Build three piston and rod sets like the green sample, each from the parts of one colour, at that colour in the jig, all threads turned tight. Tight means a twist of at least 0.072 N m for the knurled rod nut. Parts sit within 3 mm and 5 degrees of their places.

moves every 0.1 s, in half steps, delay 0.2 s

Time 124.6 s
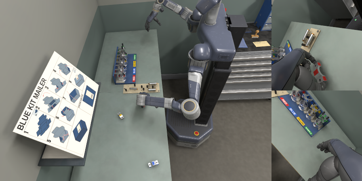C551 R523710600525597506406526477096t515488623i521606624m504606625r487607622l472604602e597695619 L491766436477597510462500407035t515488624i515420625m507456564r490459557l479459552e555698373

L500498500
L500480500r499499499
L498458504498498501500
L482446531498494501500e477472501
L463444561500490500500e448472514
L449448579502488499500e429472525
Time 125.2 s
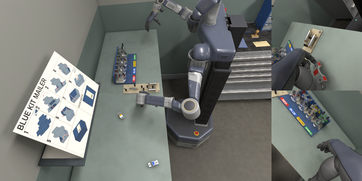C551 R523710600525597506406526477096t515488623i521606624m504606625r487607622l472604602e597695619 L491762437476597509463500407035t515488624i515420625m507456563r490458556l478459551e555696372

L445452586500488500500e423472533
L443452587501488502500e425474539
L446452587501486502500e426474546
L447452586501486502500e427470553
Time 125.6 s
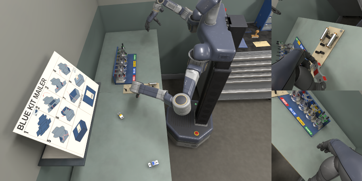C551 R523710600525597506406526477096t515488623i521606624m504606625r487607622l472604602e597695619 L482752450476597507470500405035t515488624i515420625m507456563r490458556l478459551e541689377

L446452587501486502500e428470560
L445452586500486500500e432466565
L445454586500488500500e439470570
L445452586500488503500e442468577
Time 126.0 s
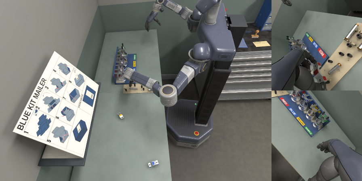C551 R523710601525597506406526477096t515488623i521606624m504606625r487607622l472604602e597695619 L468740472476597505481500402035t515488624i515420625m507455563r490458556l478459551e525683389

L447452586500486503500e449472579
L448452583501486502500e453472586
L449460579501488502500
L465488554501492502500
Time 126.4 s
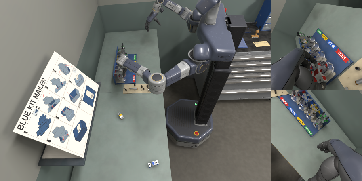C551 R523710601525597506406526477096t515488623i521606624m504606625r487607622l472604602e597695619 L456730491475597502491500400035t515488624i515420625m507455563r490458556l478459551e512676405

L484516527501496502500
L494522505
hold
hold
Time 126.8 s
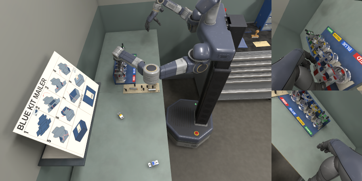C551 R523710601525597506406526477096t515488623i521606624m504606625r487607622l472604602e597695619 L447728504475597501497500400035t515488624i515420625m507455563r490458556l478459551e506674419

hold
hold
hold
hold
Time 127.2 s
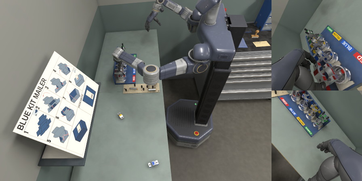C551 R523710601525597506406526477096t515488623i521606624m504606625r487607622l472604602e597695619 L447729504475597501497500400035t515488624i515420625m507455563r490458556l478459551e506675419

hold
L503498497
hold
L503498497
hold
L503500497500498500500
L504504499
L504508499
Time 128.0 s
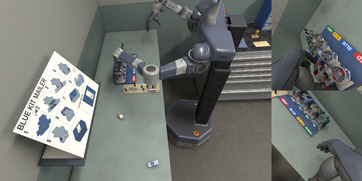C551 R523710601525597506406526477096t515488623i521606624m504606625r487607622l472604602e597695619 L447729504475597501497500400035t515488624i515420625m507455563r490458556l478459551e506675419

L504510499
L502510499
L502510499
L502510499
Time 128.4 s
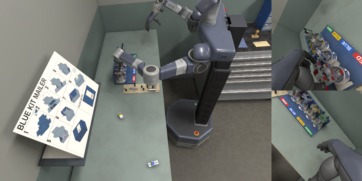C551 R523710601525597506406526477096t515488623i521606624m504606625r487607622l472604602e597695619 L448730504475597501498500400035t515488624i515420625m507455563r490458556l478459551e506676418

L503510497
L503510497
L503510497
L503510497t500485498r500499500
